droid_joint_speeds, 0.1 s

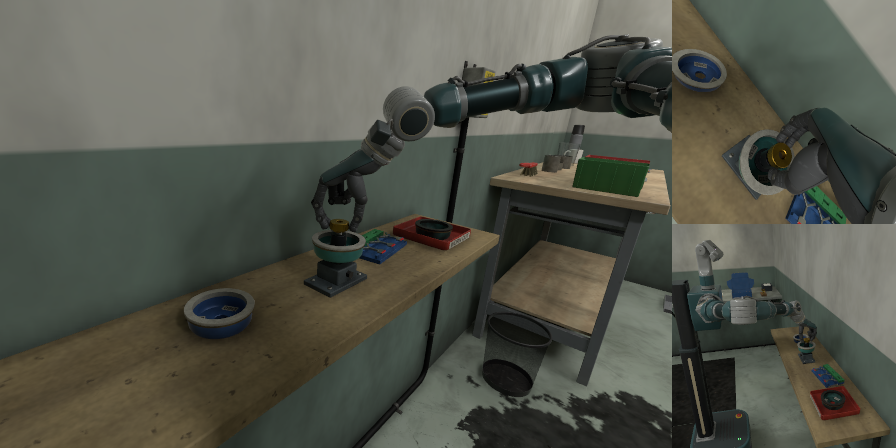R joints 118 61 -124 111 79 -45 33, 566 -202 971, -1 -2 -100, 93 37 -2, 37, tips 15 21 125, 24 72 125, 6 72 125, -10 40 66, -22 40 59. Torso joints 668. Base. Camera 166 260 1165, 63 -71 -31, -74 -67 5

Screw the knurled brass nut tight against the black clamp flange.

[-0.80, 0.14, 1.00, -0.49, 1.33, -0.34, -2.49, 0.61, 0.000, 0.000, 0.000, 0.000, 0.000, 0.000, 0.000, 0.000, 0.000, 0.000, 0.000, 0.000, 0.000, 0.000, 0.000, -0.008, 0.000, 0.000, 0.00]
